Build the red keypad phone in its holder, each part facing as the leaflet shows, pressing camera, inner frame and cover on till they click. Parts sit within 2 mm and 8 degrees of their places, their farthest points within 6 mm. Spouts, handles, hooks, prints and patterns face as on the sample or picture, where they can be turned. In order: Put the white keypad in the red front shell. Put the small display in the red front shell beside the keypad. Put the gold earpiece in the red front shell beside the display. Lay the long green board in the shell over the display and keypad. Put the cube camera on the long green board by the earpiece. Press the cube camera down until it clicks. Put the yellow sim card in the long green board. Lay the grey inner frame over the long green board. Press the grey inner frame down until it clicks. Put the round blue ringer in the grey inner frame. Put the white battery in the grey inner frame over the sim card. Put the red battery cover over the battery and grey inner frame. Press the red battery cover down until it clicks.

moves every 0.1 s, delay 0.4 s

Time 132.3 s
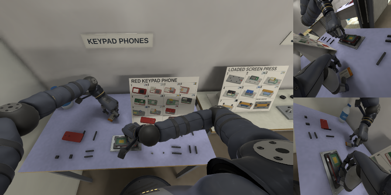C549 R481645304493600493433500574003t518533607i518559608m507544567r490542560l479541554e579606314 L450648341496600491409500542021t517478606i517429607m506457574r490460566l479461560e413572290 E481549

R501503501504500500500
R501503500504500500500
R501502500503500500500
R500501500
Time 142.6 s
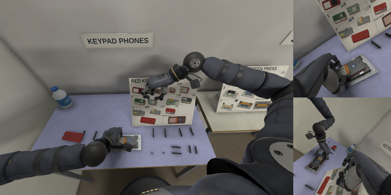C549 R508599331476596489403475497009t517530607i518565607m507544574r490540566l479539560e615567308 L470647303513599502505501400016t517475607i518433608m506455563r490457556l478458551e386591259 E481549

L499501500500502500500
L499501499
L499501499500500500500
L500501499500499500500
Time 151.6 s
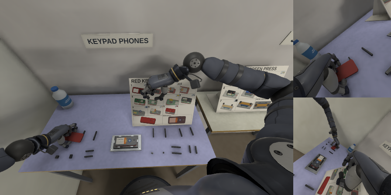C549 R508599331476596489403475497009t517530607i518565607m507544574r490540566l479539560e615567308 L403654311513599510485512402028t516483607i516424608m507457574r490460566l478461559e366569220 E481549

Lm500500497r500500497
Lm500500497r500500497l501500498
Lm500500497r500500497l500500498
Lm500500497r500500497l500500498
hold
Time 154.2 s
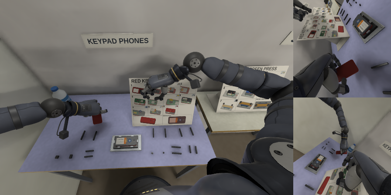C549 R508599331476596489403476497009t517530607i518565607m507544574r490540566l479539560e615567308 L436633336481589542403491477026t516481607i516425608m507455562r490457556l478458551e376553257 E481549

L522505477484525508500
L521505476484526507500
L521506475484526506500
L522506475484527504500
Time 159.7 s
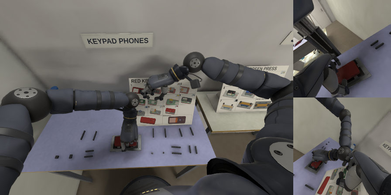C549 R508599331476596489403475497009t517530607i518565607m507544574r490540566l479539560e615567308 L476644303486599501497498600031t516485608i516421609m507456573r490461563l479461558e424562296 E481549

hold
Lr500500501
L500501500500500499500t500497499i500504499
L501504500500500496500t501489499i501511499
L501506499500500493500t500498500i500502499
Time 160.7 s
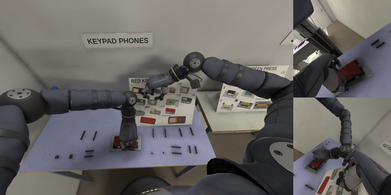C549 R508599331476596489403475497009t517530607i518565607m507544574r490540566l479539560e615567308 L476644303493600501497499600022t516479607i517427608m507457574r490460566l479461560e422563295 E481549

L500507500t501495499i501505498m500500498r500499498l500500498
L500509500t501492498i501508498m500500497r500500497l501500497
L499511500t501491498i501508498m500500497
L499513500i501505499m500500497r500500497l501499497e504504501
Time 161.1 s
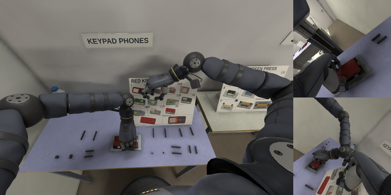C549 R508599331476596489403475497009t517530607i518565607m507544574r490540566l479539560e615567308 L477647303500600500497500600018t517477606i517432607m507457574r490460566l479461560e419566294 E481549

L499514500t501497501i500500502m500500497r500500497
L498514500t500500503i499497504m500500497l500500498
L498515500t500503504i498495505m500500497r500500497l500500498
Lt500505504i498494505m500500497
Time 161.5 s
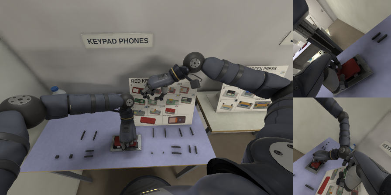C549 R508599331476596490403475497009t517530607i518565607m507544574r490540566l479539560e615567308 L477648304500600500497500600007t517470603i519439603m507457571r491460563l479461557e419567294 E481549

Lt500505505i498493506m500499498r499499499l500499499
Lt500506505m500499501l500499501
Lm500500503r500499502l500500502
Li498493506
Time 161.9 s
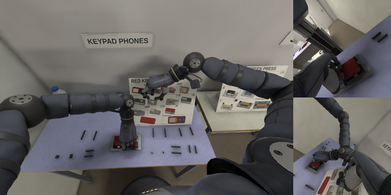C549 R508599331476596490403475497009t517530607i518565607m507544574r490540566l479539560e614567309 L477649304500600500497500600003t517467601i519441601m507457567r491460560l479460554e419567294 E481549

Li498492506m500500503r500500503l500501502
Ll500501502
Lm500500503
L498512500t500507505r500500501l501500501
L498505500t500508505i498491506r500500502l501500502
L498499500t500510505i498490506m499500502
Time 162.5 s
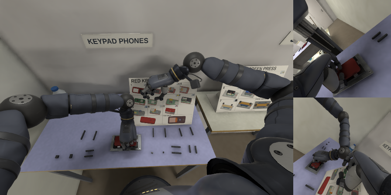C549 R508599331476596490403475497009t517530607i518565607m507544574r490540566l479539560e615567309 L477648304500600501497499600004t517467601i519440601m507456569r490459562l478460556e419567294 E481549

L499494500i498491505r500500502l500500502
L499489500t500506502i499493503m500500502
L500485500
L500487500i500499500m500500501
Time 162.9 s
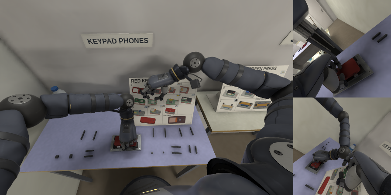C549 R508598331476596489403475497009t517530607i518565607m507544574r490540566l479539560e615567308 L477648303500600500497500600009t517470603i518437604m507456572r490459564l479461558e419567294 E481549

Lt500500501
Lt500499500
hold
L500500499
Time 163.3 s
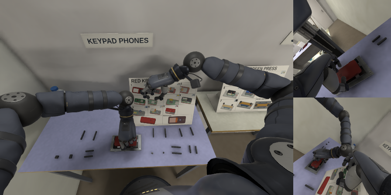C549 R508598331476596489403475497009t517530607i518565607m507544574r490540566l479539560e615567308 L477643303500600500497500600020t517478606i517428608m506456574r490459565l479461559e418564294 E481549

L500497499t499508502i499493501e501495501
L500490500t498513510i498485513
L497479500502500499500t499516514i499488513
L490466499506500498500t499510511
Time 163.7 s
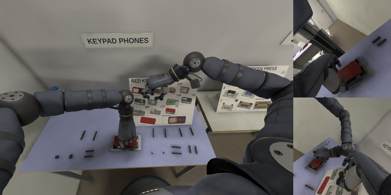C549 R508598331476596489403475497009t517530607i518565607m507544574r490540566l479539560e615567308 L477642303500600500497500600020t517477606i517428608m506456574r490459565l479461559e418564293 E481549

L480461498511500495500i500497503e464468483
L468466497518500491500t499501501e449468470
L460474497523500489500e439474456
L457481496524500489500
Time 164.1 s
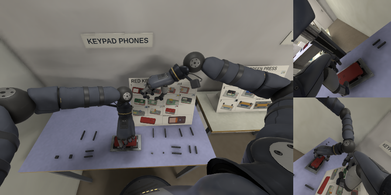C549 R508599331476596489403475497009t517530607i518565607m507544574r490540566l479539560e615567308 L476635303501600502497498600041t515492618i515414620m506456574r490459565l479461559e416560293 E481549

L461486497523500490500
L468490498519500491500t501500500
L477492499514500493500
L485495499509500496500
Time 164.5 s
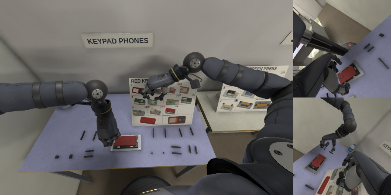C549 R508599331476596489403475498009t517530607i518565607m507544574r490540566l479539560e615567308 L462621303514594531495469595045t515494621i515412622m506456574r490459565l479461559e395547281 E481549

L492497500505500498500
L497499500t499500500
hold
L500501500
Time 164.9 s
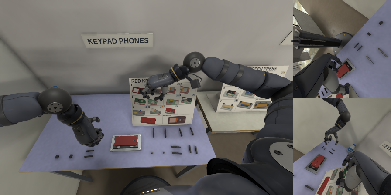C549 R508598331476596489403475497009t517530607i518565607m507544574r490540566l479539560e615567308 L450617304525580554490447584045t515494621i515412622m506456574r490459565l479461559e377547258 E481549

hold
hold
hold
hold
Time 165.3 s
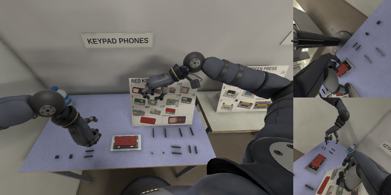C549 R508599331476596489403475498009t517530607i518565607m507544574r490540566l479539560e615567308 L449616303526578556489444582045t515494621i515412622m506456574r490459565l479461559e374547254 E481549

hold
hold
hold
hold
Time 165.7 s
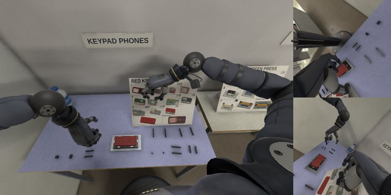C549 R508599331476596489403475497009t517530607i518565607m507544574r490540566l479539560e615567308 L449616303526579556489445582045t515494621i515412622m506456574r490459565l479461559e374547254 E481549

hold
hold
hold
hold
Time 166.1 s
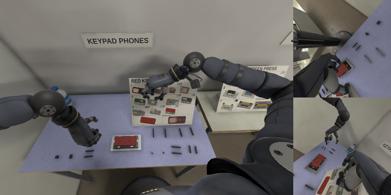C549 R508599331476596489403475497009t517530607i518565607m507544574r490540566l479539560e615567308 L449616303526579556489445583045t515494621i515412622m506456574r490459565l479461559e374547254 E481549

done
